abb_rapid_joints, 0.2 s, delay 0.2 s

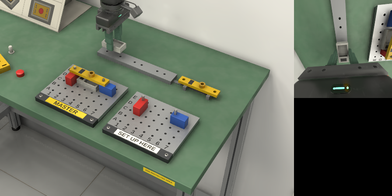R joints -26 56 55 0 68 -90, 670 229 958, 0 -1 -100, -90 -44 0, 33. Torso joints 500. Base. Camera 96 -817 1836, 41 61 -68, 84 -54 2
MoveAbsJ [-26.4,56.2,55.3,-0.4,68.4,-89.5], vmax, fine, tool0;
g_MoveTo 33.2;
Set_torso [500.1];
Set_base [0.0,0.0,0.0];

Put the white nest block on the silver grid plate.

MoveAbsJ [-21.3,50.1,59.3,-0.4,70.6,-94.6], vmax, fine, tool0;
g_MoveTo 22.8;
